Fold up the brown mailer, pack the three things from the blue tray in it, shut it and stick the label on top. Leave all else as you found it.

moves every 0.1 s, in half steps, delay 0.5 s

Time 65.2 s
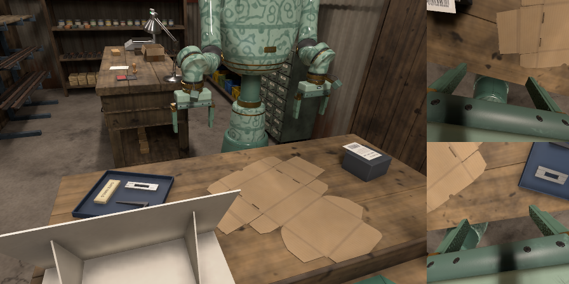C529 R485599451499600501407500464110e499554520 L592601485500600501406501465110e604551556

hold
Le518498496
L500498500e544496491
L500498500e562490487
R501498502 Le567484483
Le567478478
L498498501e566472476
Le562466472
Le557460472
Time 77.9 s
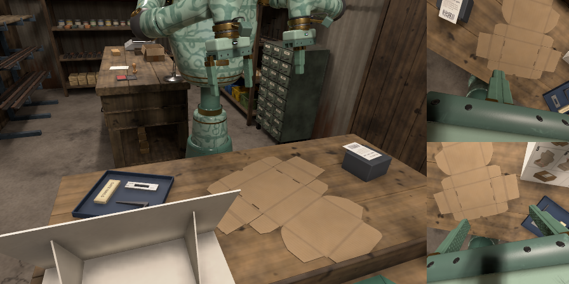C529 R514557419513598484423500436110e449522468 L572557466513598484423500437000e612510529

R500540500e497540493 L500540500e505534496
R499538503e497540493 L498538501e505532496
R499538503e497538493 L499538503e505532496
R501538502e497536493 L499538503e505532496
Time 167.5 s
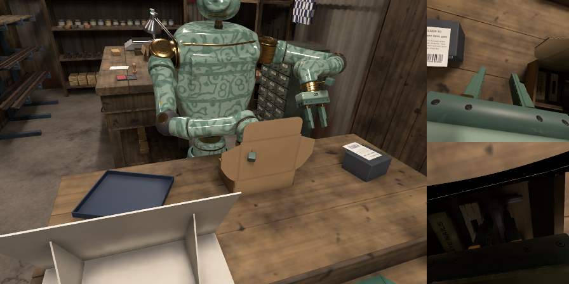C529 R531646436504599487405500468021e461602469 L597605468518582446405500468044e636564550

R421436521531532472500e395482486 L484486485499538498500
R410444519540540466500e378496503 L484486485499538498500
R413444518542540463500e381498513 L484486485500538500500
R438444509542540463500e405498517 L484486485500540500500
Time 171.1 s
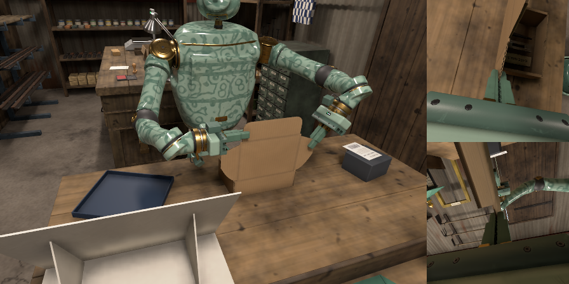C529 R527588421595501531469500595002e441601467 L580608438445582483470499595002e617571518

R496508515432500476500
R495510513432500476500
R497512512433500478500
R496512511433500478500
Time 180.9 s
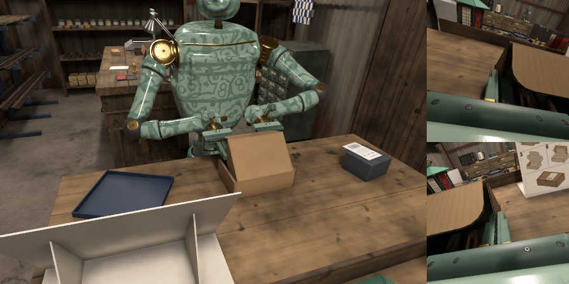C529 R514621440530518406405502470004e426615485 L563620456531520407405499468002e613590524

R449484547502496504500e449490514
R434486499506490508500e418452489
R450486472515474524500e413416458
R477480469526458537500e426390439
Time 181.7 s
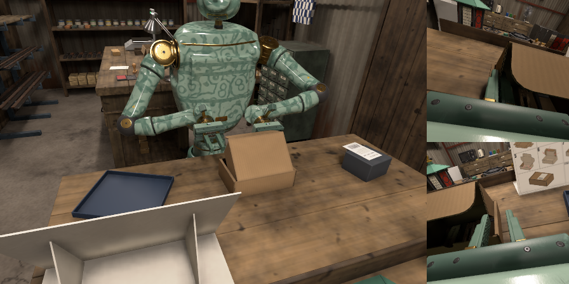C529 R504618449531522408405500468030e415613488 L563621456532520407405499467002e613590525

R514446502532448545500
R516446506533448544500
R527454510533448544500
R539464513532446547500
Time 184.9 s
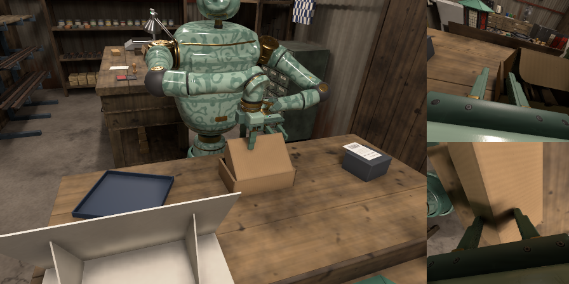C529 R530612448499600503530504405052e459560452 L568618470531520407405502469033e619591533

R497520499469502490497 L538494520515508465500
R498522501466500489500e488528503 L540494519514508463500e527470540
R497524503469500490497 L540494519514508463500e527480554
R497522503474500492500 L540494519515510465500e525482564
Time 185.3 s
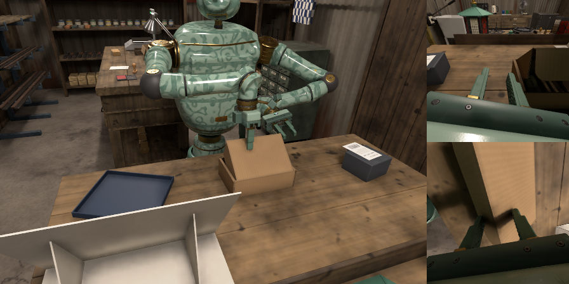C529 R530614448504599486531485406045e455562452 L577617475530520407407526476033e626582537

R497522503480500496500 L540494519513510466500e522480563
R498522505488500497500 L540494519512508464500e520482563
R498520505492500497500 L540494519514508463500e516484568
R497512503503500501500 L540494519514510463500e513482571
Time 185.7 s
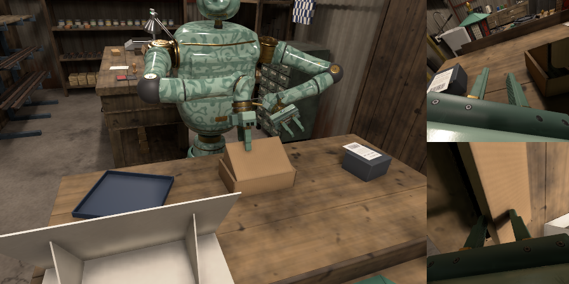C529 R530618449512592464528462412040e453566452 L585616479529522407416553486033e632573543

R497506503516500506500 L540496519513510466500e509484573
R499502503523502507500 L544498519511508471500e505484573
R498502505523500507522 L548500518509506476500e500486572
R495504513528500509500 L550500517508504479500e497488570
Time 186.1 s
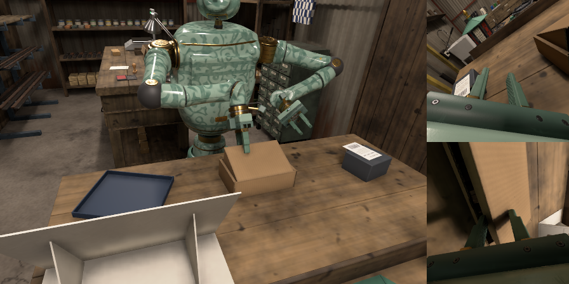C529 R530622450516586452527449418040e452571453 L594614483529524407432574498033e637569556

R492508521534500511500 L550502517508504479500e495486566
R494512520526500508500 L550502519508506479500
R496522515515500504500 L552502518508506479500
R497526508508500503500 L551502516507504481500
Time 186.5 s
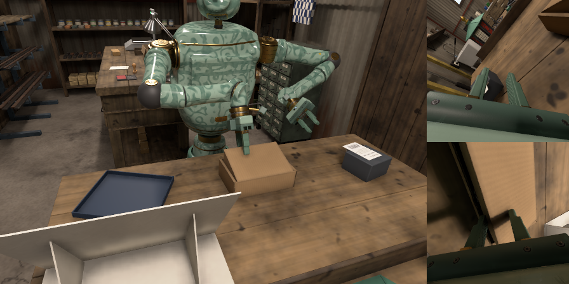C529 R529623451513591461528459413040e452571453 L603614487529526408451587509033e639566572

R496524506506500504500 L551502516507504481500
R498522505505500502500 L551502516507504481500
R499518503505500502500 L550502519508504479500
R499514503 L550502519508506479500
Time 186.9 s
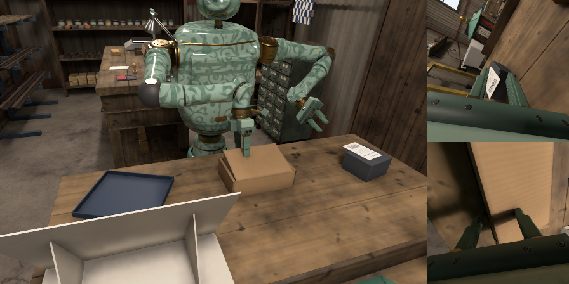C529 R528625454507597478530477407062e453570453 L614614491529527408466593516033e638562586

R498512501 L547502516507506481500
L531502510504502489500
R498504501
R499490503
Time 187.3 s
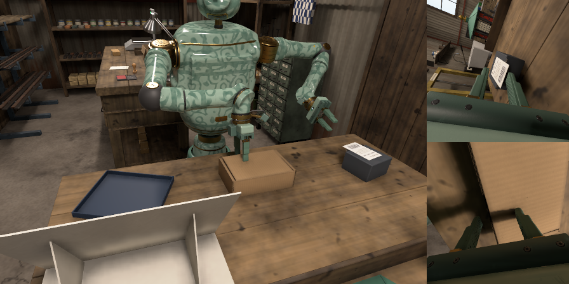C529 R528630455506598482530481407062e453573454 L625615494530527409480595522033e636559596

R498474505
R498460505
R499460503
R499476503
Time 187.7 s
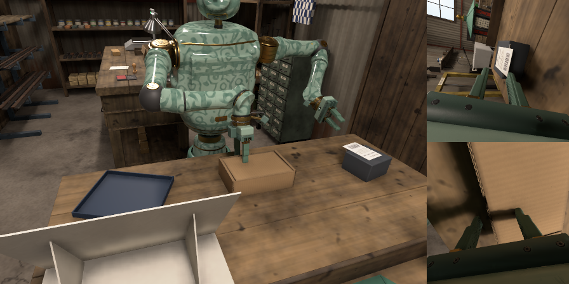C529 R528631455505598482530482407062e453574454 L633616497530528409491596526033e634557602

hold
hold
hold
R500498500
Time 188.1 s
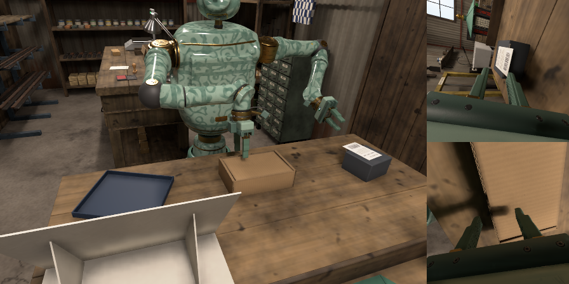C529 R528626456505598483530482406062e453570453 L633616497530528409491596526033e634557602

R499498498502504499468 L500502496500502500497
R494492492504526498500 L507524477492510497500
R489484485505548498500 L513546457482520495500
R487480482505558498500 L514558445480526496500
R485480481507560497500 L514556445481524498500
R485480481507562497500 L517536446488516499500
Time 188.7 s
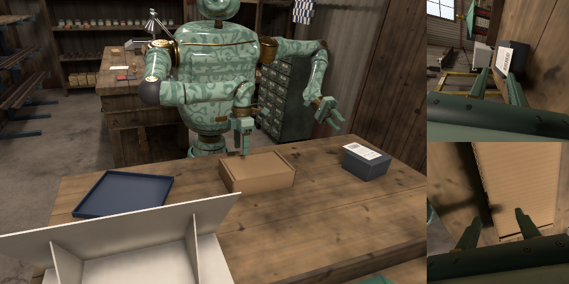C529 R528624456505598483530483406062e453568453 L633616497530528409491596526033e634557602

R485480482507562497500e492480497 L521516451496506500470
R486480484507560497500 L518504468
R486482484507560497500
R487480482505560498500
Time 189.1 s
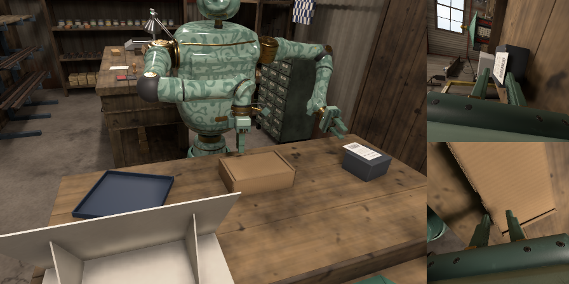C529 R526621453502599485502485401030e452564452 L635624488519518403497598518030e637562590

R488482479505560498500
R489482481507560497500
R487482482507560497500
R487480482507560497500
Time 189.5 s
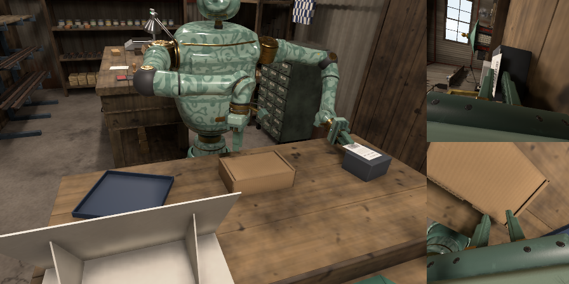C529 R523617449499600490458491410030e450559451 L639629478512512401499599511002e639567579

R490480483507556497500
R493490490504534498500
R498496496502512499500
hold
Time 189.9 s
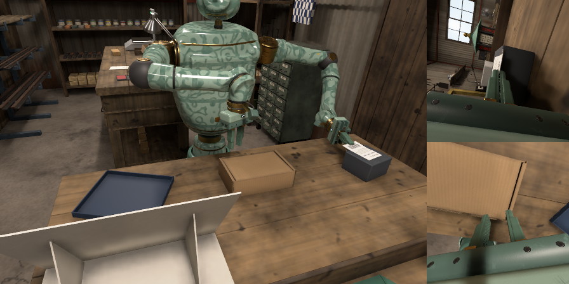C529 R520613445499600495422496437030e448553451 L639628478512510401497599510000e639567578

hold
hold
hold
R501502497
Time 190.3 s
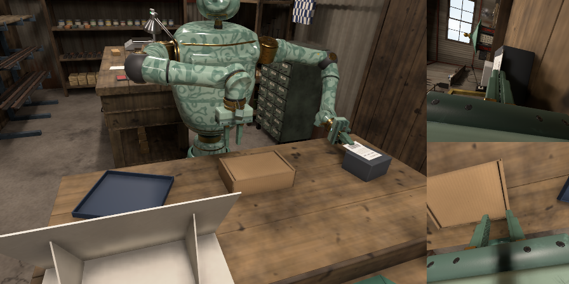C529 R517610442500600500405500470030e446549452 L639628478512510401498599510000e639567578

hold
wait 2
L489500520
L478492543
L465480562
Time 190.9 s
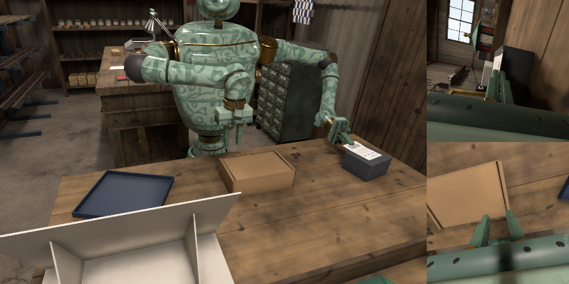C529 R518610442500600500404500471030e446549452 L639628478512510401498599510000e639567578

L460470571
L458468572
L455468565
L438472533500504500500
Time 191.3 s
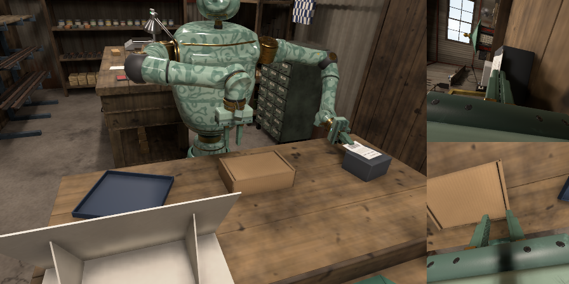C529 R518610442500600500404500471030e446549452 L639628479512511401498599511000e639566579

L419480495500506500500
L404484467500508500500
L398486459500508500500
L397486457500510500500e515526427
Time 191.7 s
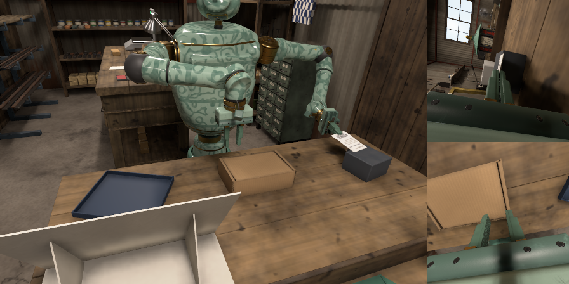C529 R518610442500600500404500471030e446549452 L631623494513513402498599512000e637561593

L399486456500510500500e512528415
L400488454500508500500
R500500500 L399494452500508500500
L402496448500506500500
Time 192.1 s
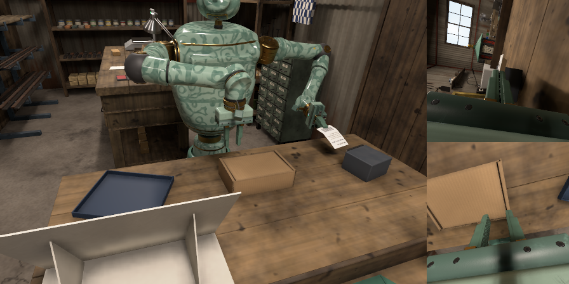C529 R518610442500600500404500471030e446549452 L615618495509513401498599513000e636561594

L403498446500506500500e478548389
L404500445500506500500e467546390
L404500445500506500500e457546396
L404502445503506501500e450546404
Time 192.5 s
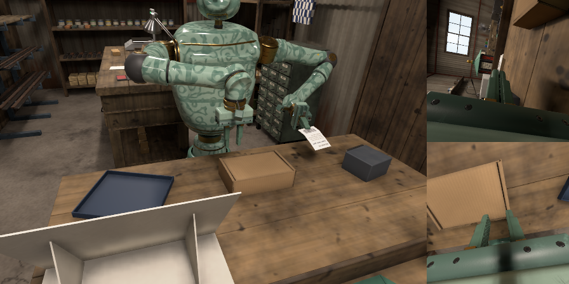C529 R518610442500600500404500471030e446549452 L593616485503513401499599513000e639568576

L404502445503506501500e441540410
L404502445500506500500e436536417
L404500445500506500500e431532422
L406502444500506500500e429526427
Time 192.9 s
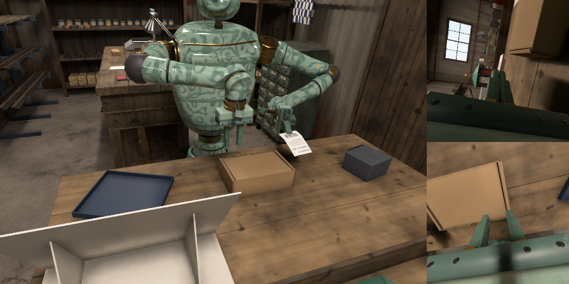C529 R518610442500600500404500471030e446549452 L572616473499513401500599513000e634579553

L412502448500506500500e431518435
L445500470
L481498491
hold
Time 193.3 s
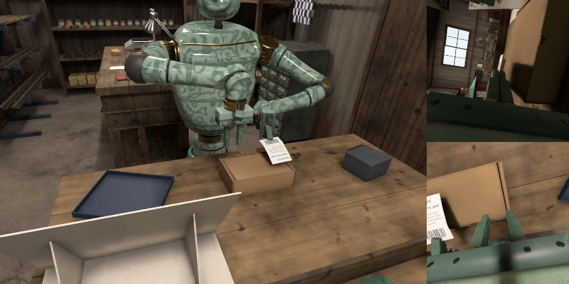C529 R518610442500600500404500471030e446549452 L551616461495514401501599514000e621588534

hold
hold
hold
R525516487 L493516503506498499500
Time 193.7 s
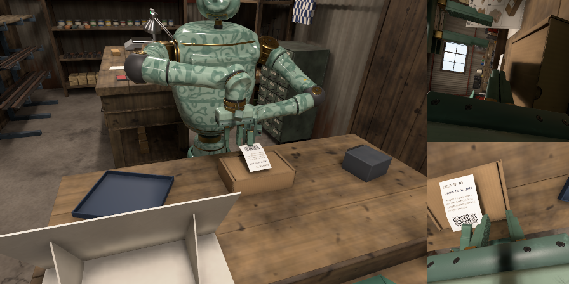C529 R518610441500600500404500471030e446549452 L534617451491514401501599514000e608592521

R551532472 L485530505511496499500
R563540465 L486534504511496499500
R560540464 L495530504
R561540465 L497518503
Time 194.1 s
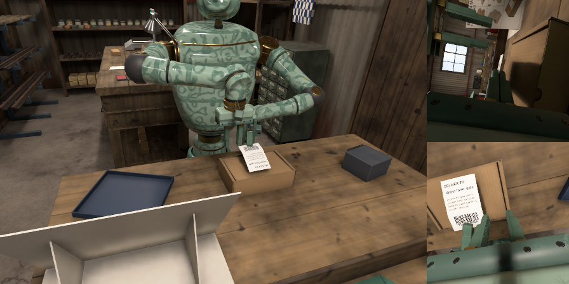C529 R518610442500600500404500471030e446549452 L534617451491514401501599514000e608592521

R558540469 L499506503502500499500
R542542481
R524544495
R510540502
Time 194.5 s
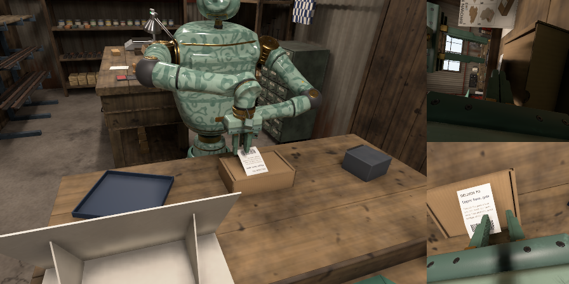C529 R526616437500600501404500471030e455553452 L532622451493520402501598520000e605595520

R503532501
R500520500
L499500503500500500510
hold
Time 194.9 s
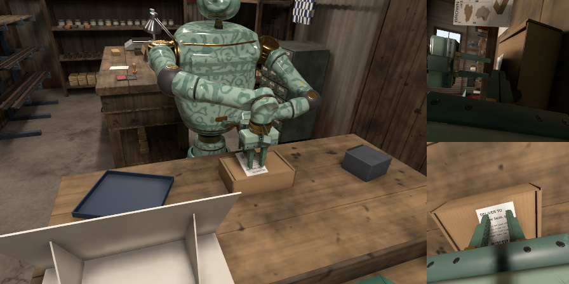C529 R537624430500600501404500471030e469560454 L532624452494521403501598521000e604597521

hold
hold
hold
L500498500
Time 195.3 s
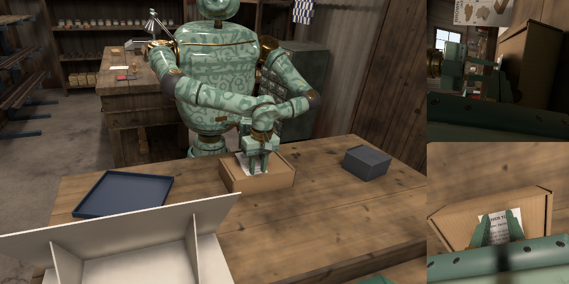C529 R539629431501600500404501470030e471563455 L532624452494521402501598521000e604596521

L501498502
L503496521e505502506
R498516501 L510492546e517504519
R497504503 L534484564506502499500e547490536
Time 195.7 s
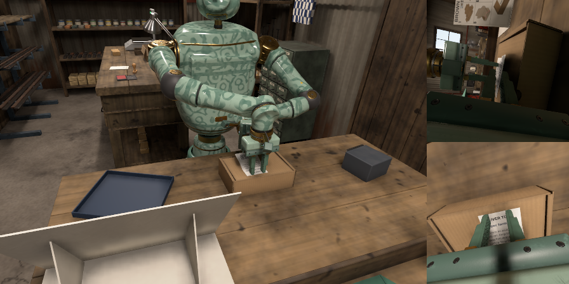C529 R539629431501600500404501470030e471563455 L532624452494521402501598521010e604597521

R496494511 L564480568514504498530e576466551
R490492531 L589478545513504499500e588438559
R484496547 L601480520509502500500e587422561
R487510534 L607484504508500498500e579418567
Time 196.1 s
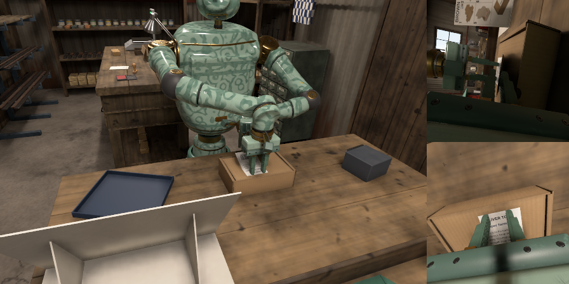C529 R539629431500600499404500471030e471563455 L532624454494521402501598521010e605597522

R497522512 L609486498508500498500e569420574
R501516502 L609486498506500499500e559424581
R499514503 L611486498506500499500
R500504504 L611484498508500498500
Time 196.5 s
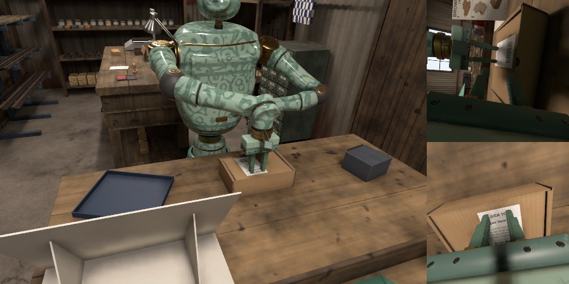C529 R538628433500600500404500470030e469562454 L544620466492528404502596528040e618590531

R496492511 L603486499508500498500
R490490531 L562490500
R485496544 L521494502
R489512534
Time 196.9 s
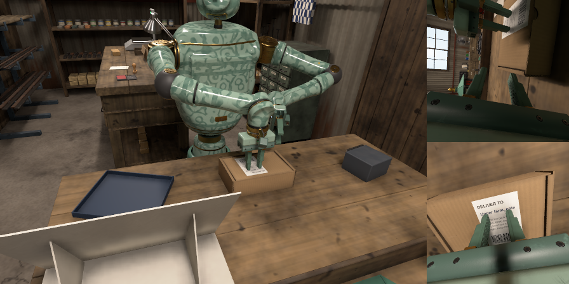C529 R536629437500600499404500471030e466562454 L567617467491533406503594533040e633573547

R495522513
R501516502
R499514503 L500502500
R500502504503500501500
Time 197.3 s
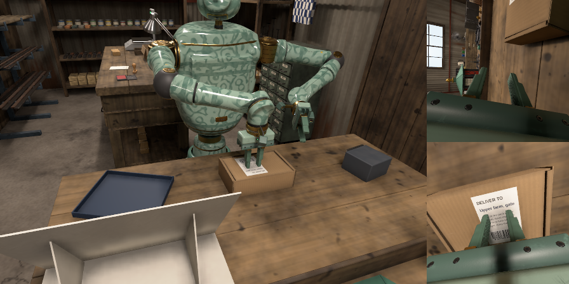C529 R536628440500600500404500470030e465561453 L587614466492538408503593537040e639564563

R496492511
R490490531
R486494546
R489510534
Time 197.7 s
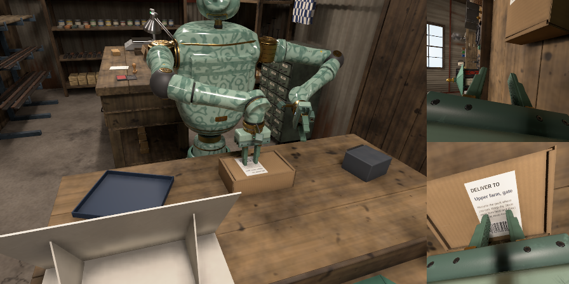C529 R534630444500600499404500471030e463562453 L587614467492538408503593537040e639563563

R497522512
R498518501
hold
R500514500
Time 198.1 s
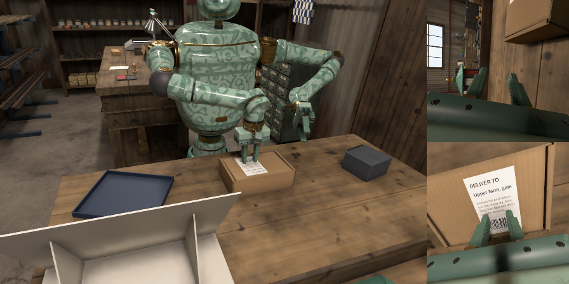C529 R533629447500600500404500471030e462560453 L587614466492538408503593538040e639564563

hold
hold
hold
hold
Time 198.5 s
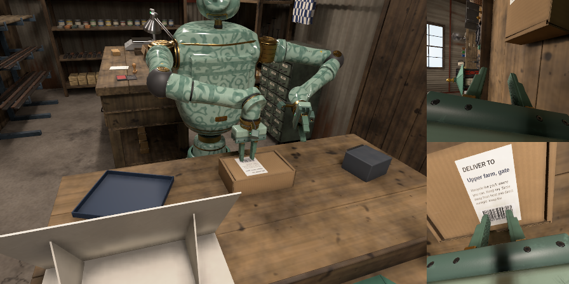C529 R532630452500600499404500471030e461561453 L587614467492538408503593537040e639564563

hold
L503502497
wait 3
R491474504502500499530
R480434509
R464410512
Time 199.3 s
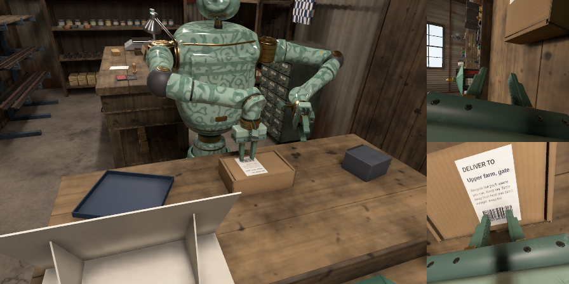C529 R532630452500600499404500471030e461561453 L587614466492538408503593537040e639564563

R446410516
R439414515e436446500
R442422513e443452504
R465450510e467470504
R486480504
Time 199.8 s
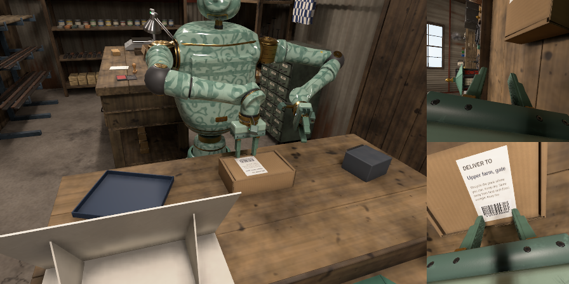C529 R530624452500600500404500471060e458556452 L588614466492538408503593538040e639564563

L500500500
hold
hold
hold
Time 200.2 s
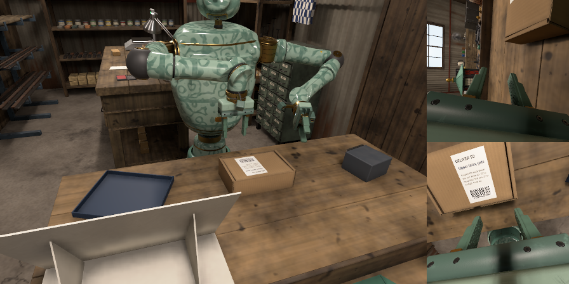C529 R519606455501600500404501471060e446545452 L587614466492538408503593537040e639564563

R499498503
hold
R498498501
hold
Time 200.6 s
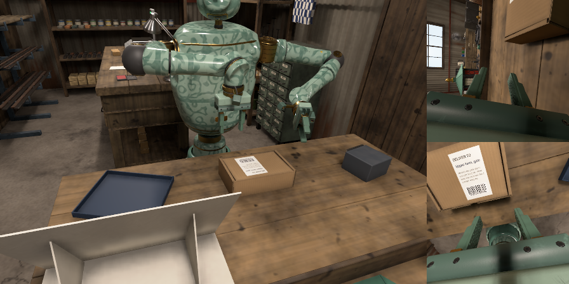C529 R517604456500600500404500471060e444543452 L587614466492538408503593538040e639564563

hold
hold
hold
hold
hold
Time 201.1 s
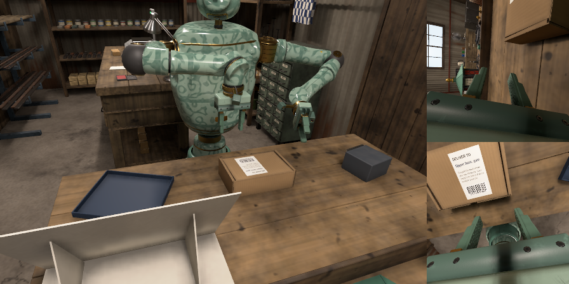C529 R517603456500600500404500471060e444543452 L587614466492538408503593538040e639564563

hold
hold
hold
hold
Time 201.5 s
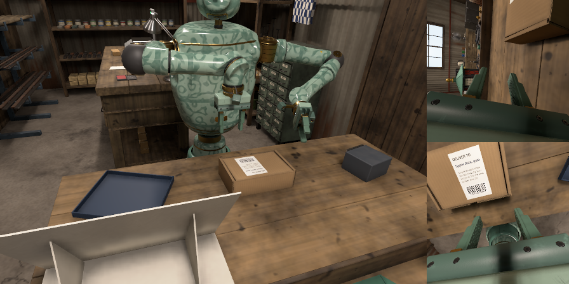C529 R517603456500600500404500471060e444543452 L587614466492538408503593538040e639564563

hold
hold
hold
hold
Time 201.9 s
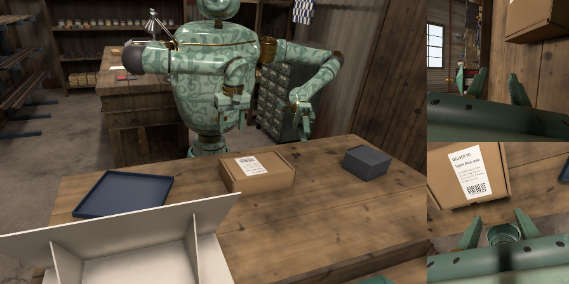C529 R517603456500600500404500471060e444543452 L587614466492538408503593538040e639564563

done
